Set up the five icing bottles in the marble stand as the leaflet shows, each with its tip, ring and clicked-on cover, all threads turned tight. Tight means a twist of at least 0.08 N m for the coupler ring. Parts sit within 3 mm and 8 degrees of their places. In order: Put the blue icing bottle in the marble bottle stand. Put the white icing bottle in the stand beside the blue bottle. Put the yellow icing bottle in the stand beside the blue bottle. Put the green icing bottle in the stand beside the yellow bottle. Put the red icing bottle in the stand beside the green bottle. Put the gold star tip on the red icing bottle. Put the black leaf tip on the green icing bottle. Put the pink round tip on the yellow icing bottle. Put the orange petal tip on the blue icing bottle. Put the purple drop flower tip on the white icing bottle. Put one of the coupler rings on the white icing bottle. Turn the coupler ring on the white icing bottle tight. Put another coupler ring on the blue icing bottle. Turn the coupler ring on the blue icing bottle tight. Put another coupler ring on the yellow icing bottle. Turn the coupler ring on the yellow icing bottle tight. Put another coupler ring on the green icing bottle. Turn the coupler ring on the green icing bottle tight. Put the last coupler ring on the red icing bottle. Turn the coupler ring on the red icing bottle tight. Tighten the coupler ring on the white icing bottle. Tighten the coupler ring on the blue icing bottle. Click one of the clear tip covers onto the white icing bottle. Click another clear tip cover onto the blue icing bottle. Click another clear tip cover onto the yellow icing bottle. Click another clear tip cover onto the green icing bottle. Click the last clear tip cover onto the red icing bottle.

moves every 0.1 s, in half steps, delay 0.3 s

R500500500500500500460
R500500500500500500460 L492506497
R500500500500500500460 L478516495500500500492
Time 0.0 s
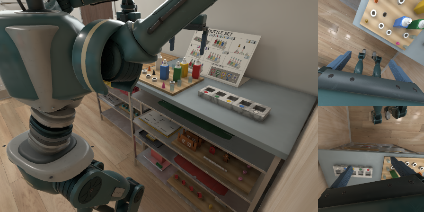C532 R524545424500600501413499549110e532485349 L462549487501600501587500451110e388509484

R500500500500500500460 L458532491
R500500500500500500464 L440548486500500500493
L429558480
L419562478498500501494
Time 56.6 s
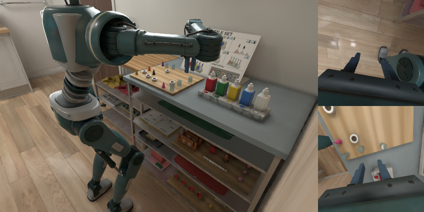C532 R537584477500600501575499566037e537535402 L387714524500600500570500429061e365590547

R407510552503504501500
R406510555
R406510555500502500500
R405510556501502502500
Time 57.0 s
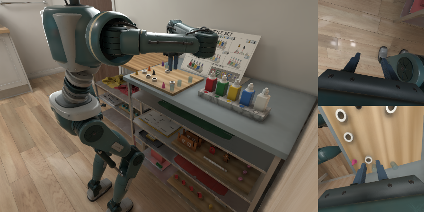C532 R516587489500600500577500564028e538537418 L387714524500600500570500429061e365590547

R406510555501504502500
R408510554
R410510553500502500500e456502589
R412510552500502500500e454496581
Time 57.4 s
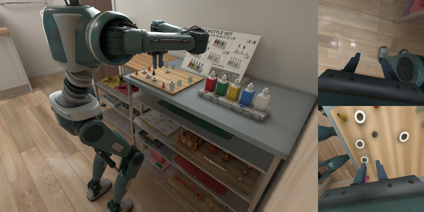C532 R495589502500600500578500562028e534539438 L387714524500600500570500429061e365590547

R424508545503502501500e454502568
R439508535503502501500
R462512522
R481514511
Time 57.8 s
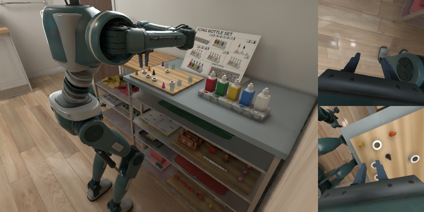C532 R475592513500600500579500561028e525539458 L387714524500600500570500429061e365590547

R494510505
R498504501500500500500
hold
hold
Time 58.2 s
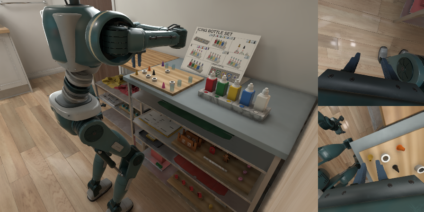C532 R465594519500600500580500560028e518541465 L387714524500600500570500429061e365590546

hold
R498510501
R497524499
R497536499
R500540500
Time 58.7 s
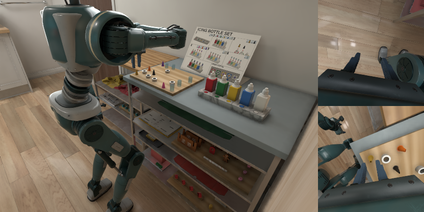C532 R465595519500600500580500560028e518541466 L387714524500600500570500429061e365590546

R500534500
R500522500
R500512500
hold
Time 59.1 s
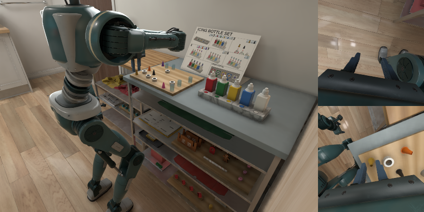C532 R465602519500600500580500560028e518545465 L387714524500600500570500429061e365590547

hold
R500498500500500500484
hold
hold
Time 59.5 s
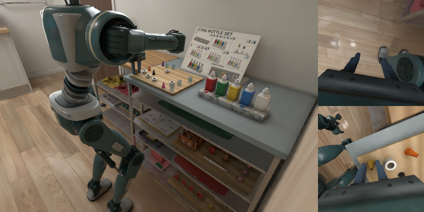C532 R465605519500600500580500560028e517546465 L387713524500600500570500429061e365590547

hold
hold
hold
R500486500
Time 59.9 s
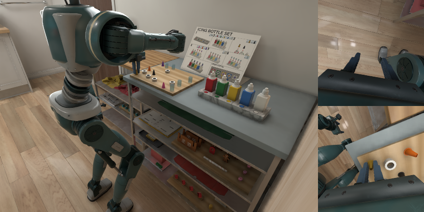C532 R465605519500600500580500560015e517546465 L387713524500600500570500429061e365590547

R505472497
R523468487
R542468476
R563470464
R580474454
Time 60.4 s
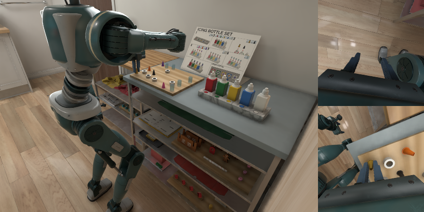C532 R465602519500600500580500560015e518545465 L387714524500600500570500429061e365590547

R586476449
R588478448
R586478449
R589478449
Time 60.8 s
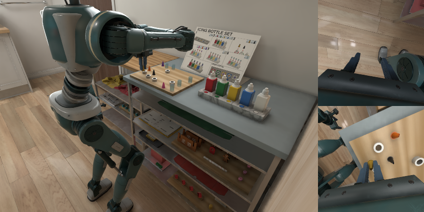C532 R478595511500600501580500560015e527541454 L387714524500600500570500429061e365590546

R589478449
R588478448
R586478449
R587478450
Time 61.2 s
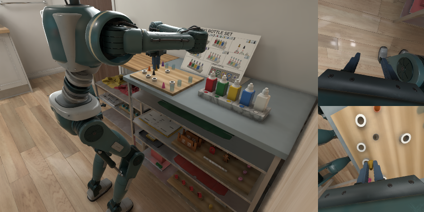C532 R500589498500600501580500560015e537537429 L387714524500600500570500429061e365590546

R589478449
R589476449
R587476450499498498500
R589478449
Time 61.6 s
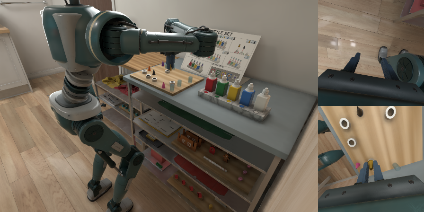C532 R517585489499600501580500560015e538536416 L387714524500600500570500429061e365590546

R588478448
R588478448e490488456
R587478450e492488464
R584478452e493490477
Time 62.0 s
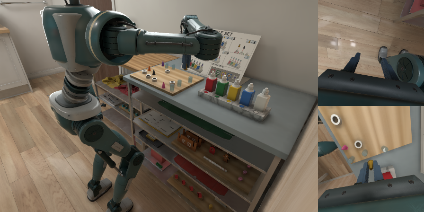C532 R537580477500600501579500561015e537534402 L387714524500600500570500429061e365590547

R573484457498500501500
R557490467
R539498480
R523504487
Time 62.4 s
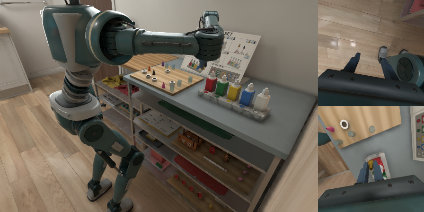C532 R556575466500600501579500561015e536532394 L387714524500600500570500429061e365590546

R510506493
hold
hold
hold
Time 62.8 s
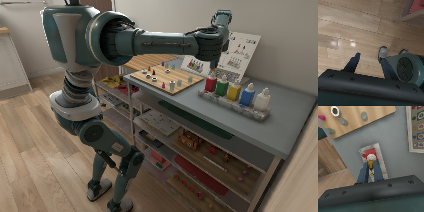C532 R565574460499600500579501561015e535532393 L387713524500600500570500429061e365590547

hold
R498510501
R499520503
R500522500
R500518500500500500513
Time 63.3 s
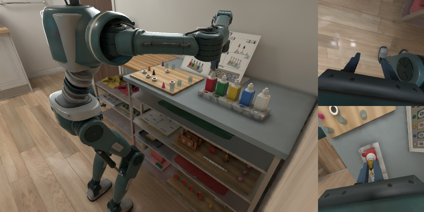C532 R566574460499600500579500561015e535532393 L387713524500600500570500429061e365590547

R500510500
hold
hold
hold
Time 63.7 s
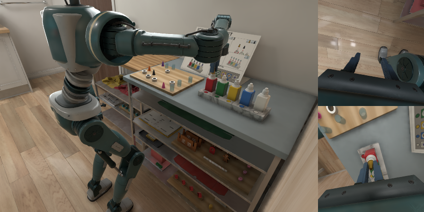C532 R566579460499600500579500561022e535533392 L387713524500600500570500429061e365590547

hold
R500484500
R500468500
R495460504
R487462510
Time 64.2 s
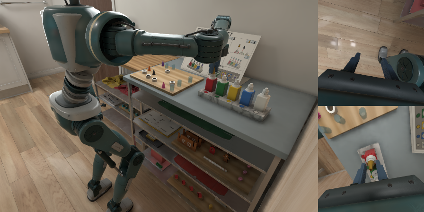C532 R566579460499600500579501561028e535533392 L387714524500600500570500429061e365590547

R468476526
R447494542
R433510556
R425520562
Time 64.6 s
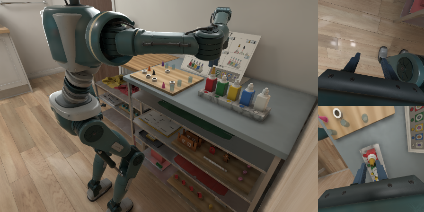C532 R563570462499600500579500561028e535531394 L387713524500600500570500429061e365590547

R420524564e507498539
R421524562e507498548
R421522563502500499500
R421524563
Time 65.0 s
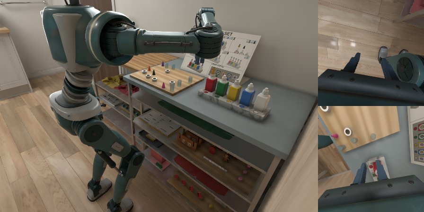C532 R546574476500600500579500561028e537531403 L387713524500600500570500429061e365590547

R421524563
R421524563501502502500
R421524563
R421524563
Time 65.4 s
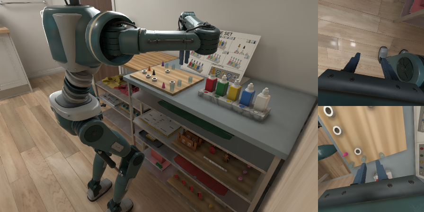C532 R530578488500600500579500561028e538532412 L387713524500600500570500429061e365590547

R421522563
R423522562
R422524561
R428524558
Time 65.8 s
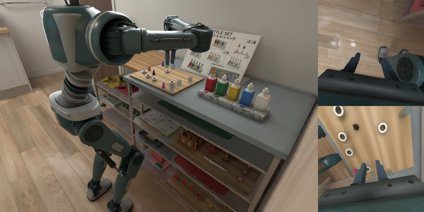C532 R513584503500600500580500560028e537535429 L387713524500600500570500429061e365590547

R441526548
R456528534
R475526518
R492522506
